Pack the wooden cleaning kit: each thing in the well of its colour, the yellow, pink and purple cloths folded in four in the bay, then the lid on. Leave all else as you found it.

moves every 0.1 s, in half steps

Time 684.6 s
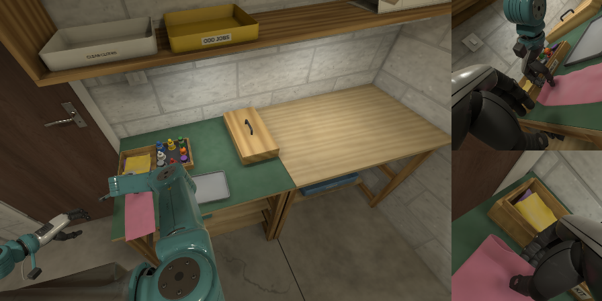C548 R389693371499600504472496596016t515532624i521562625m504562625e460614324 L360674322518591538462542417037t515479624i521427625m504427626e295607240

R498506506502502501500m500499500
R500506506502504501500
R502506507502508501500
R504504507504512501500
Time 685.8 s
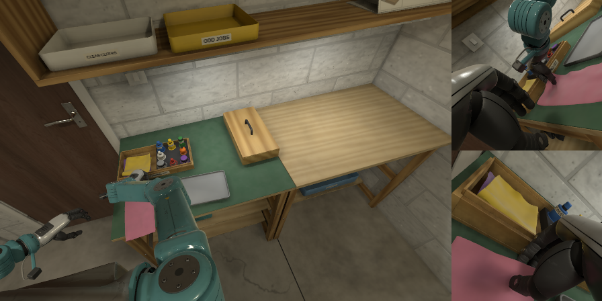C548 R395694377501599516506484598015t515532624i521561625m504561625e455622318 L360674322518591538462542417037t515479624i521427625m504427626e295607240

R516498510506520500500e487512488
R516498509506520500500t500497500i500503500m500503500
R515490506506514500500
R511484505507506498500t500498500
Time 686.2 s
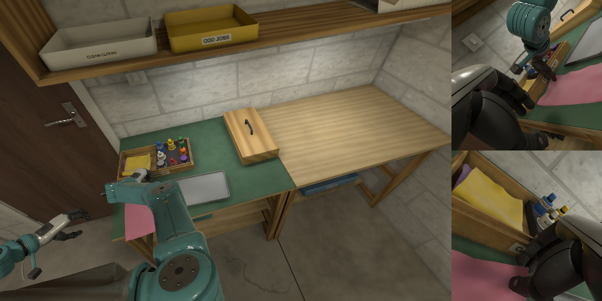C548 R398693379504598521519479596018t515530624i521563625m504563625e454623317 L360674322518591538462542417037t515479624i521427625m504427626e295607240

R508478502507498498500
R504474499507492498500
R502472499506490500500
R503474495504490499500t500497500i500502500m500503500
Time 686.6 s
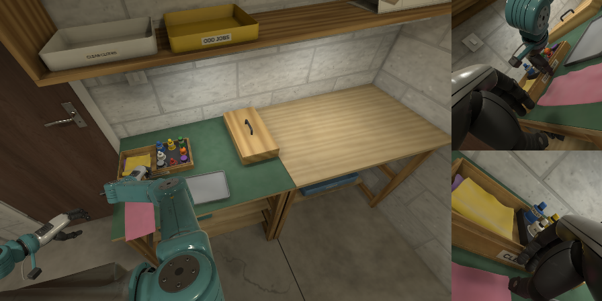C548 R399688379504597526515474595020t515529624i521564625m504564625e459622320 L360674322518591538462542417037t515479624i521427625m504427626e295607240

R506478485506488500500t500492500i500508500m500508500
R509482473508482500500t500490500i500510500m500510500
R512486462510478501500e556496517
R514490454510476501500e557496513
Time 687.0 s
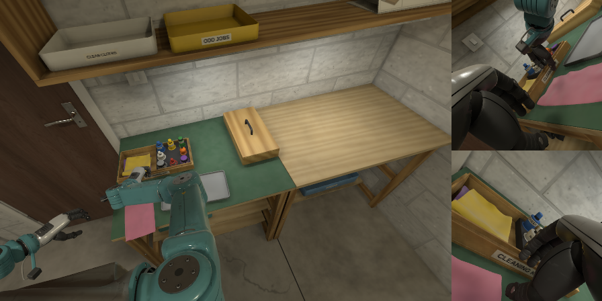C548 R401684374500595532503468595038t515521624i521573625m504573625e469621323 L360674322518591538462542417037t515479624i521427625m504427626e295607240

R515492450510476501500i500501500e554498508
R515492450510476501500e550498505
R515492452512474501500e548498505
R515492452510474501500e545498504
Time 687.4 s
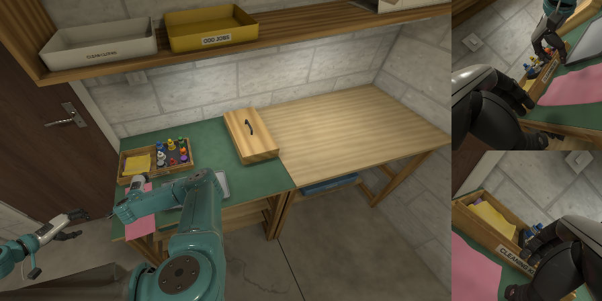C548 R404681364492592540486460590040t515519624i521575625m504575625e480621325 L360674322518591538462542417037t515479624i521427625m504427626e295607240

R515492452510476501500e543498501
R514492454510476501500e537496500
R511494466508482500500
R505496481504490501500
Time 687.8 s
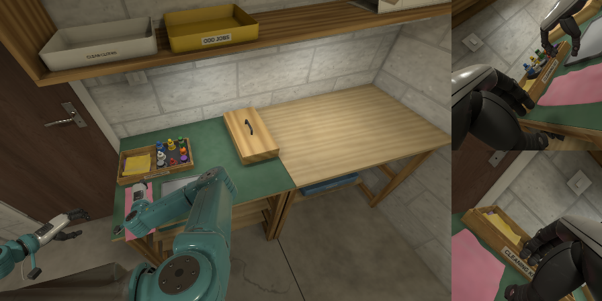C548 R407679355485588544472453584041t515519624i521575625m504575625e488620325 L360674322518591538462542417037t515479624i521427625m504427626e295607240

R503500490
R501502498500498500500
hold
R500500500
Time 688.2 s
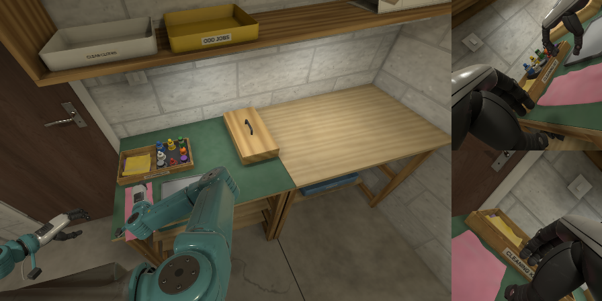C548 R407679353483588544470453583041t515519624i521575625m504575625e489620325 L360674322518591538462542417037t515479624i521427625m504427626e295607240

L500500500502500501500t500502500i500498500m500499500
R501500496502500501500 L504502499502500499500
R505502491504498501500 L509504496505498497500m500499500
R508506479505494503500 L517508492509496498500
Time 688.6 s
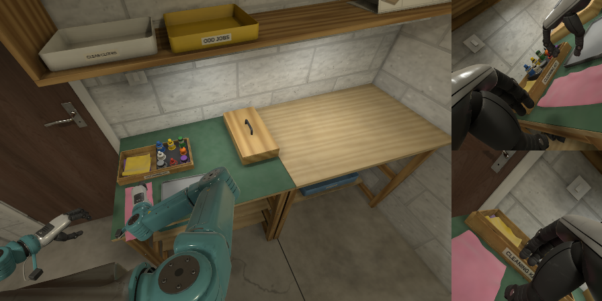C548 R408679353483587545469451582041t515519624i521575625m504575625e490621325 L361675322518590540463544418040t515481624i521425626m504426626e296609239

R510506470507492504500 L524512488511494497500
R514508464509492505500 L529516485516492494500
R515510460511490505500e515512492 L534518482518490494500e518546488
R515510459513490506500e513512491 L536518483518490494500
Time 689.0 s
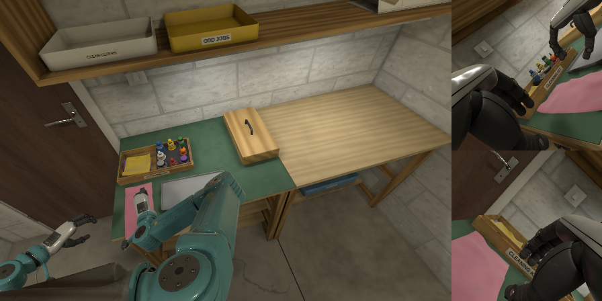C548 R410681345477584550466445576041t515519624i521575625m504575625e493623323 L367678319518584550469553421041t515481624i521425626m504425626e299618236

R517510459513490506500e514514487 L536518483519490493500
R517510459513490506500e514516485 L536520483519490493500
R515510459513488506500e514518485 L536518483518490494500
R515512460513490506500e512518485 L535518485516492494500
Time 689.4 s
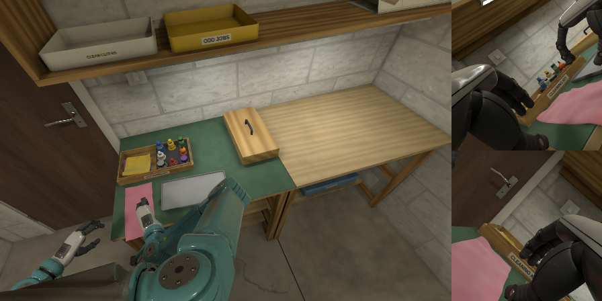C548 R414683336469577556463436568041t515519624i521575625m504575625e496627320 L375681316518576563478565428041t515481624i521425626m504425626e305628235

R514514462512490507500 L533520484516492494500
R516516465512490507500e516526477 L531520485516492496500
R515516467512492507500e520530470 L530520487516494496500
R515518469514492510500e516528471 L530520489515494498500
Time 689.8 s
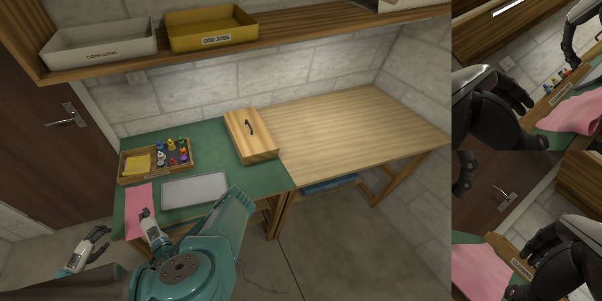C548 R417686329461570560462428559041t515519624i521575625m504575625e500632315 L382685314517567572484574435041t515481624i521425626m504425626e312637234

R512518470514492510500e514526471 L530518489513494497500
R514518471514492510500e517528467 L530520487513494497500
R514518471514492510500e512524470 L530520489513494497500
R514520473512492507500 L527522491513494497500
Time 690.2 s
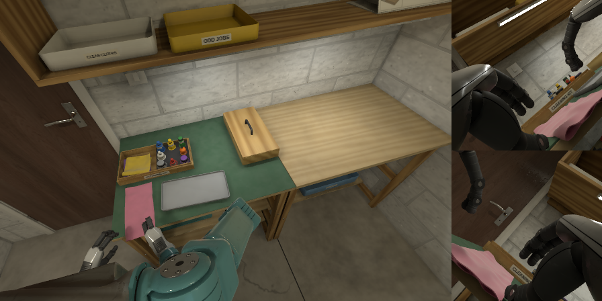C548 R419689322452560564465420548041t515519624i521575625m504575625e503638308 L388689312515559580488581442041t515481624i521425626m504425626e320644234

R511522476512492507500e501522473 L523524492513494497500
R507524481512496509500e500526469 L517526492513496497500
R506526485510498509500e494526469 L512526493513498497500
R505528491511498507500e488524476 L508528494511498497500
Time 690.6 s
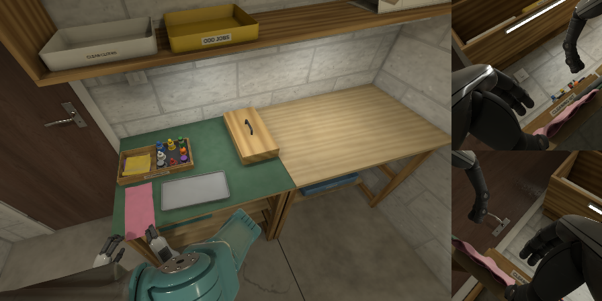C548 R421694318446551567468414540041t515519624i521575625m504575625e502643302 L392694310513550586492587451041t515481624i521425626m504425626e329649234

R501526496509498506500 L503526497509500498500
R501524498507500506500 L501524498508500500500
R501518498505500503500 L500518500506500500500
R501512498 L501512498504500499500
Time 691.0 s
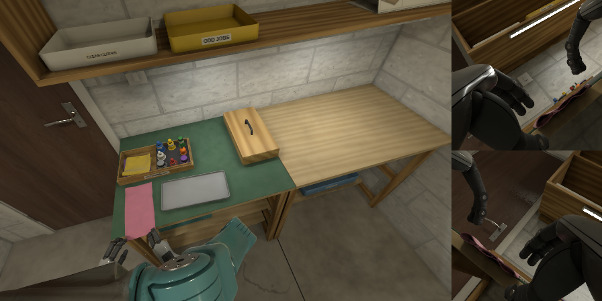C548 R421699318444545570472410534041t515519624i521575625m504575625e499647298 L392699310514544589493590457041t515481624i521425626m504425626e334652235

R500506500501500502500 L500508500
L500504500
R500502500
hold
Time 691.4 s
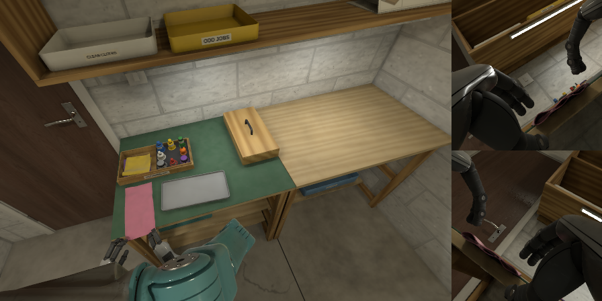C548 R421699318443543570473410534041t515519624i521575625m504575625e498647298 L392699310514543589493590457041t515481624i521425626m504425626e335653236

hold
hold
R498500501 L501500504i500501500
R495500505 L501500511
R492500508 L504500518
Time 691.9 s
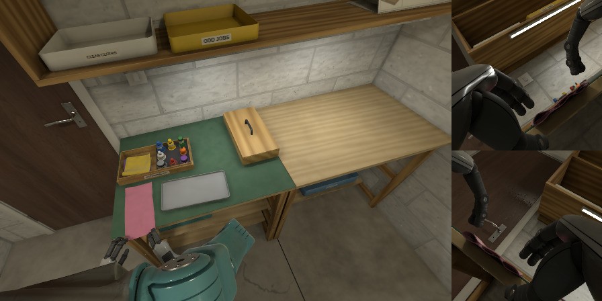C548 R420699318443543570473410534041t515519624i521575625m504575625e498648298 L393699311514543589493590457040t515481624i521426626m504425626e335653236

R491502510499500498500 L505502522
R489502510 L506502524
R489500511 L504502524498500499500i500501500m500501500
R489500511 L505500522t501495499i500503499m500502499
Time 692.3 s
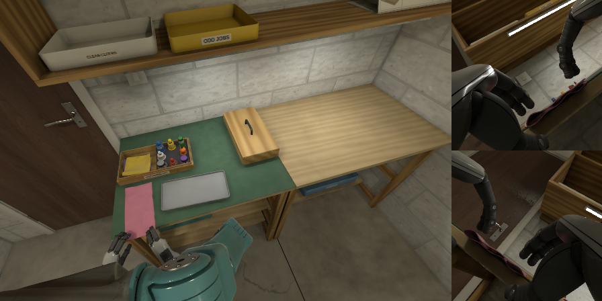C548 R418700320444544570472410534041t515519624i521575625m504575625e496647298 L394700316514544589493590457040t515481624i521426625m504426626e337653239

R488500513 L503500521t500498500i500503500m500503500
R490502514 L503498519t500495500i500504500m500504500
R490502514 L502496517t500497500i500502500m500501500
R491500512 L502494509t501488498i500508499m500504499
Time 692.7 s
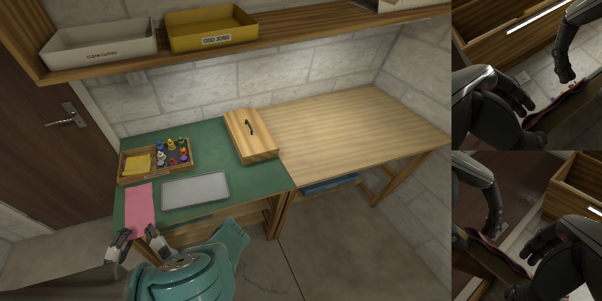C548 R416700323444544570472410534041t515519624i521575625m504575625e495647299 L394699320514544589493590457031t515476624i521430625m504429625e338653241

R491500510 L501490502t500497500i500503500m500504500
R492500508 L500490500t500498500i500503500m500505500
R494500507 L499490498t499498501i500503500m500506500
R497500505 L499492496t500493501i500504500m500505500
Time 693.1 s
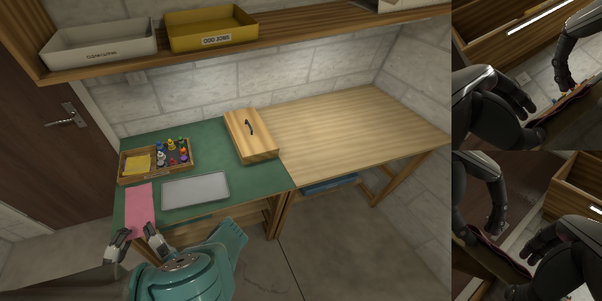C548 R414700325444544570472410534041t515519624i521575625m504575625e493647299 L394697320514544589493590457020t515471624i521436625m504435625e336653241

R497500505 L499494496t500497500m500505500
L499498496t500496500i500503500m500504500
R497500503 L499502496t500497500i500504500m500504500
Lt500499500i500502500m500501500
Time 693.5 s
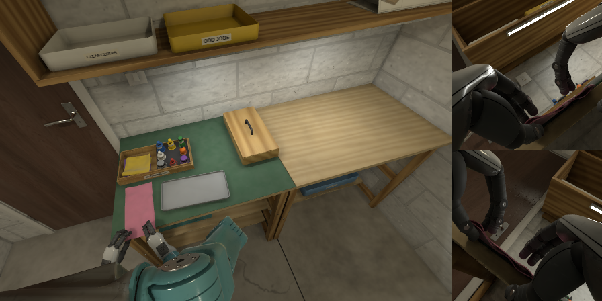C548 R414700326444544570472410534041t515519624i521575625m504575625e493647300 L394697319514544589493590457011t515466624i521440625m504440625e336652240

Lt500494498i500503499m500502499
L501500498t500498500i500501500m500502500
Lt500497500i500503500m500504500
Li500502501m500504501
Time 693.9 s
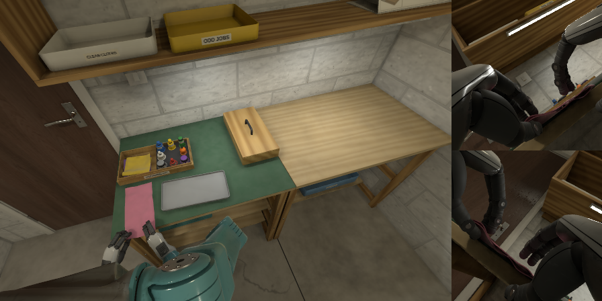C548 R414700326444544570472410534041t515519624i521575625m504575625e493647300 L394697319514544589493590457005t515463624i521442625m504443625e336653240

Lt500497500i500503500m500504500
Lt500497500i500504500m500505500
Lt500497500i500505500m500505500
Lt500497500m500505500
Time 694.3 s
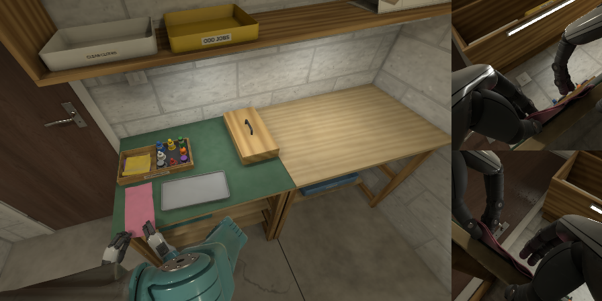C548 R414700326444544570472410534041t515519624i521575625m504575625e493647300 L394697319514544589493590457000t515462625i521446626m504448626e336653240

Lt500495500i500506500m500506500
Lt500494500i500506499
Lt500498499i500507498
Lt501487496i499508497m501507497
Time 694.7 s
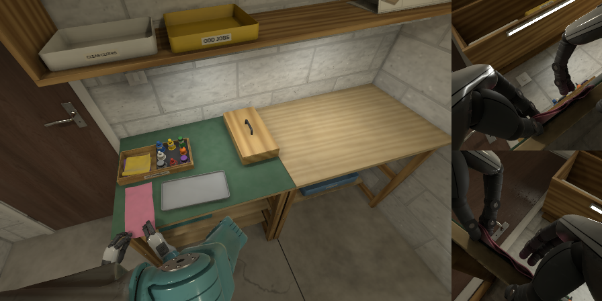C548 R414700326444544570472410534041t515519624i521575625m504575625e493647300 L394697319514544589493590457000t515464626i522449626m503450627e336652240

Lt502477492i498513495m501510495
Lt503470487i498517492m502512493
Lt503470488
hold
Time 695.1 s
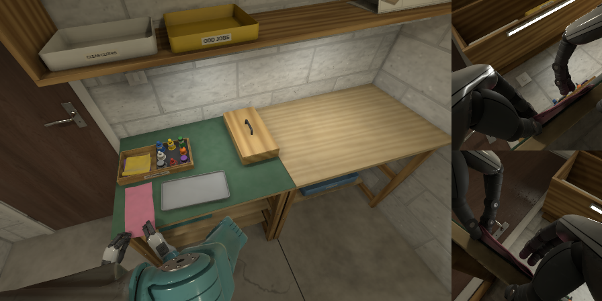C548 R414700326444544570472410534041t515519624i521575625m504575625e493647300 L394697319514544589493590457000t514462626i518449626m506450627e336652240

hold
Li501518492
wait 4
Rt500502500i500498500m500499500
R500498500t500503500 L499502498
R500496500t501511498i500493499m500497499 L500502494
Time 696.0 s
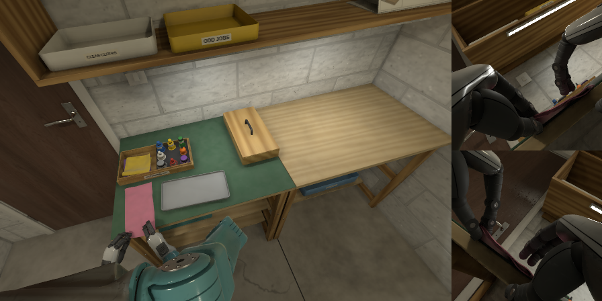C548 R414700326444544569472410534038t515521624i521573625m504574625e493647300 L394697319514544589493590457000t515462626i520449626m506449627e336652240

R498494499t500501500i500499500m500499500 L500502492
R498494499t500508499i500494499m500497500 L500502492
R498496499t500496501i500502501m500499501 L498502491500498500500
R498496499501502502500i500501500 L498502491
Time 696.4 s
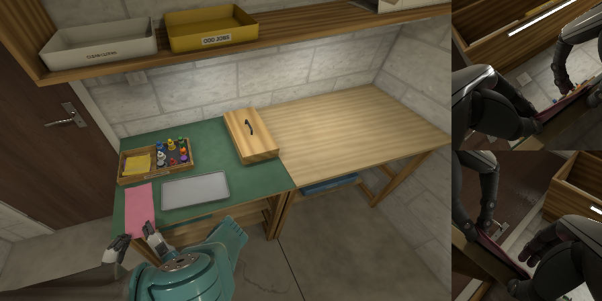C548 R413699326444545570472410534028t515527624i521569625m504571625e493647300 L394697317514544589493590457000t516462626i520448626m506449627e336653239

R499494498 L498502491
R499496498500500500500t500498500 L500502492
hold
hold
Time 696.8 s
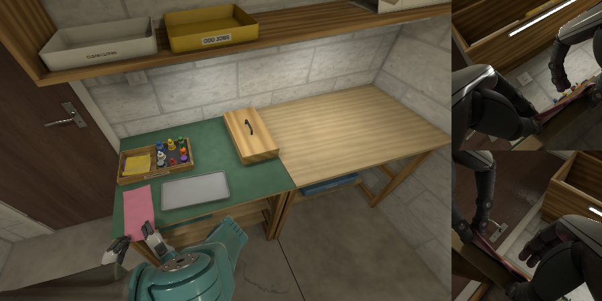C548 R413698325444544570473410534034t515522624i521571625m504572626e493647300 L394698316513544589493590457000t516462626i520448626m506450627e336653238

hold
hold
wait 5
R502498499t500504500i500496500m500496500
R502496499t500506499i500497499m500497499
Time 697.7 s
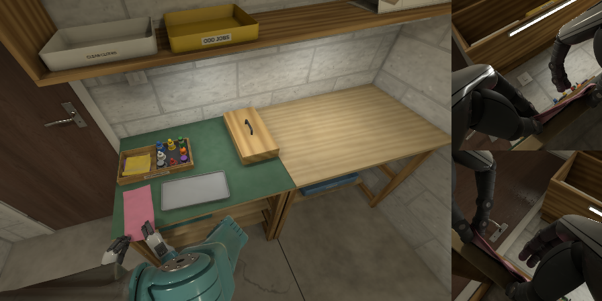C548 R413698325444544570473410534033t515523624i521570625m504571626e493647300 L394697316513544589493590457000t516462626i520448626m506450627e336653238

R504496499t500501500i500499500
R507494498t500501500i500499500m500499500
R507494496t500507499i500495500m500497500
R505496497t500503500i500497500m500496500
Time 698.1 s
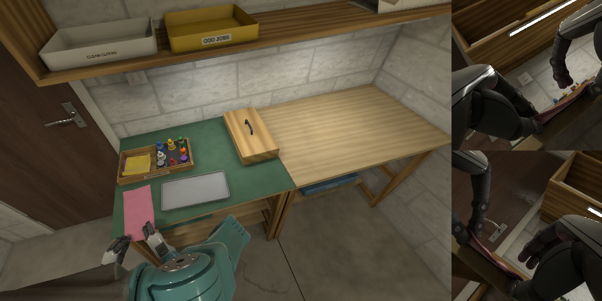C548 R414697325444544570473410534026t515527624i521567625m504568625e495646301 L394697316513544589493590457000t516462626i520448626m506450627e336653238

R505498497t500507500i500493500m500495500
R503500497t500501501i500497501m500496501
Rt500502500i500497500m500496500
R501502498t500503500i500496500m500495500
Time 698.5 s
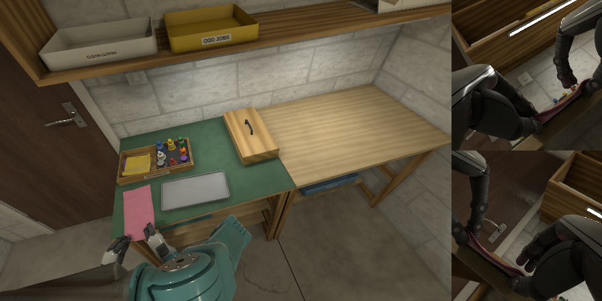C548 R415697324444544570472410534016t516531624i521562625m504562626e496646300 L394697316513544589493590457000t516462626i520448626m506450627e336653238

Ri500495500m500494500
Rm500495500
Rt499503500i500495500m500495500
Rt499503501i500495500m500494500
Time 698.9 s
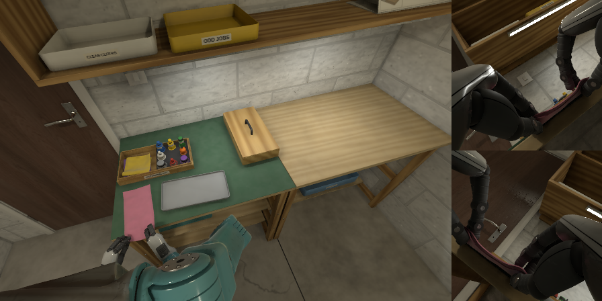C548 R415697324444544570473410534007t516535624i521557626m504556625e496646300 L394697316513544589493590457000t516462626i520448626m506450627e336653238

Rt500503500i500494500m500495500
Rt500504500i500494500m500494500
Rt500506500i500494499m500494500
Ri500494499
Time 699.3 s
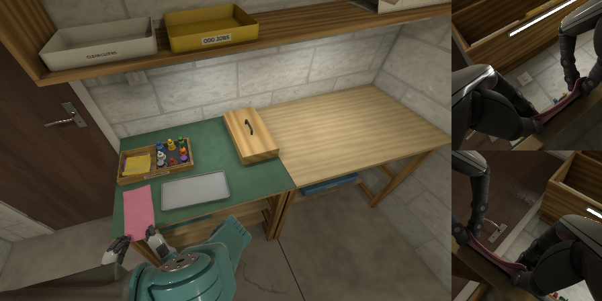C548 R415697324444544570473410534000t515536625i521552626m504551626e496646300 L394697316513544589493590457000t516462626i520448626m506450627e336653238

Rt500505499i500496499m500498499
Rt501514495i499490496m500493496
Rt502523491i498485494m501490495
Rt503528488i497481491m501489494
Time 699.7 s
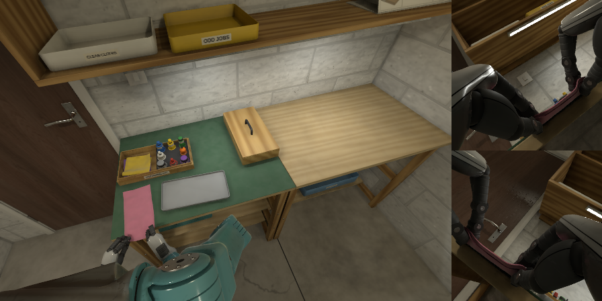C548 R415697324444544570473410534000t515537625i521550626m504549626e496646300 L394697316513544589493590457000t516462626i520448626m506450627e336653238

hold
R500502500500498500500
Ri497483492e495496505
R502500501500500500500
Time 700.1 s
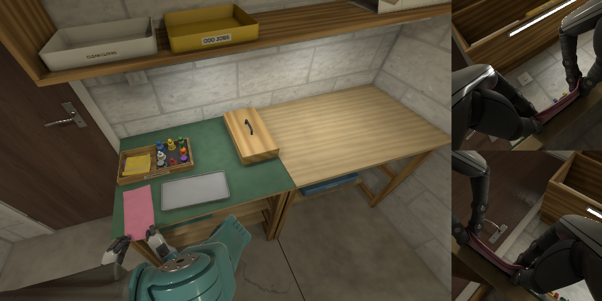C548 R415697324443544570472410534000t515537625i522549625m502549626e495646301 L394697316513544589493590457000t516462626i520448626m506450627e336653238

hold
hold
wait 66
L498498499
R499498502
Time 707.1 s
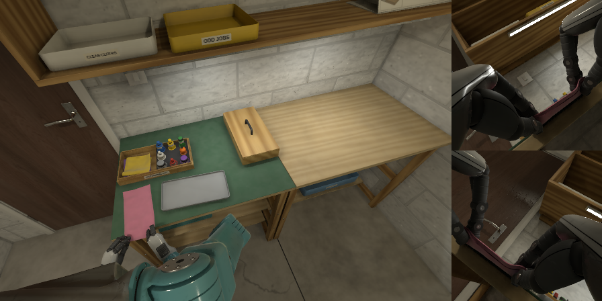C548 R415697324443544570473410534000t514537625i521549625m502549626e495646301 L394697316513544589493590457000t516462626i520448626m506450627e336653238

R499496502 L500494500
R499492502498500499500 L499492502498500499500
R499488504497500497500 L499488504496500499500
R498486506495500497500 L498486508494500498500
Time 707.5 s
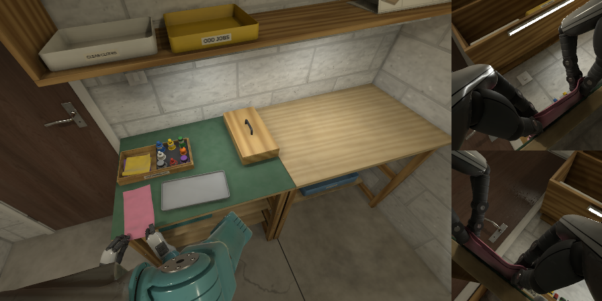C548 R415695325444546569471411536000t514537625i521549625m502548626e496645302 L394695316513546588494589455000t516462626i520448626m506450627e334652238

R497484510490500497500 L497484512490500497500
R496482514485498496500 L494480513486498496500
R495482517481498495500 L496480515481498493500
R496482522477498494500 L495480519477498492500
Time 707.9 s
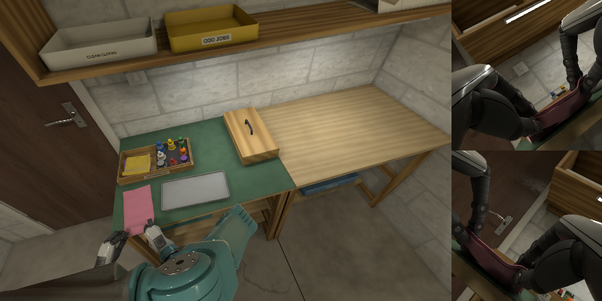C548 R414691327445556562468417546000t514537625i521549625m502548626e500641306 L393692319514555582498583444000t516462626i520448626m506450627e330650237

R496482524475496493500 L493480525475496491500
R493480525473496493500e520462532 L491480527473496491500
R493480527473496493500e516460531 L493480525473496491500
R493480525471496492500e517460529 L493480525473496491500
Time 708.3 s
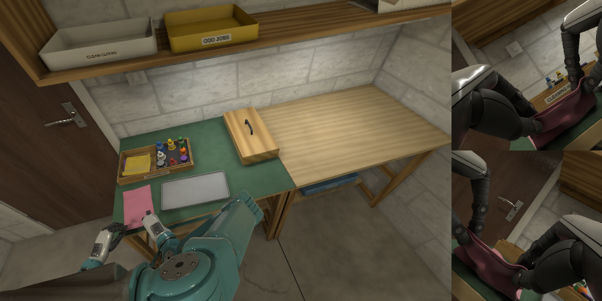C548 R413688332447570548462430560000t514537625i521549625m502548626e505633313 L391688324516569570505570429000t515462626i520448626m506450627e326647238

R495482526471498492500e516460527 L493480525474496489500
R495482526473498493500e512460526 L493480527472496488500
R493480527472498495500 L491480527472496490500
R493480527472498495500 L491478527473496491500
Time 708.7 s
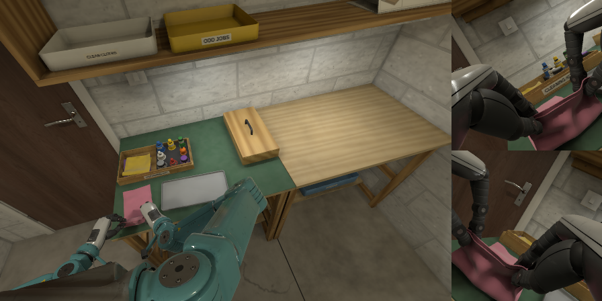C548 R411684337450581531458446573000t514537625i521550625m502548626e507624318 L390684329521581556513554417000t515462626i520448626m506450627e323644243

R492478529475498493500 L493476527475496491500e485476540
R492474531475500493500 L492474531478496490500
R492472531476504496500 L489474532478496490500
R492472531478506496500 L489472532480494490500
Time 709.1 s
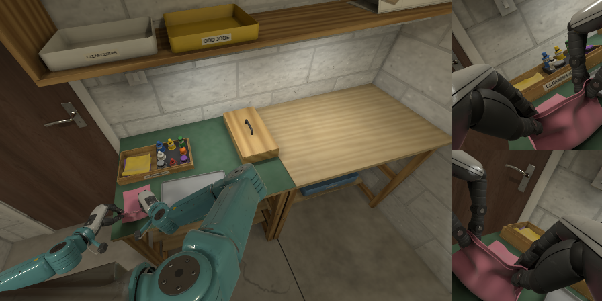C548 R409679343454587517457462582000t514537625i521549625m502548626e507615323 L388679336525587542519538410000t515462626i520449626m506450627e320639251

R491470533480508497500e487456524 L491468533482494491500
R491468535482508497500e483454524 L491466535484494491500
R491468535482508497500 L488468536484496491500
R491468535480508497500 L488468536482496491500
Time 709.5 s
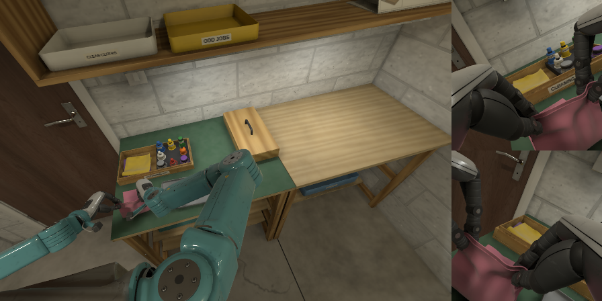C548 R407673350457590507462475589000t514537625i521549625m502548626e504606328 L386672343530590532525525406000t515462626i520449626m506450627e319634259

R491468535480508497500 L489466534482494491500
R491468533482508497500 L489466534484494491500
R491466533485508496500 L491466535486496492500
R492464531486508496500 L491466533488496493500e499468533
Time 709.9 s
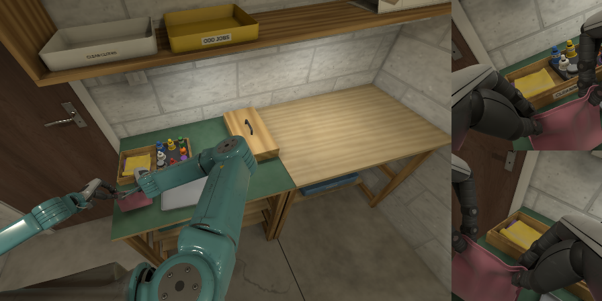C548 R405665357459591497467488593000t514537625i521549625m502548626e501597331 L384665350535591523529512405000t515462626i520449626m506450627e319629266

R492464529488506499500 L490464530489498495500
R493464527490504499500 L492462529493500496500
R495462526494504498500e486458507 L495460526495500497500
R494460523496504499500 L493460525496500499500
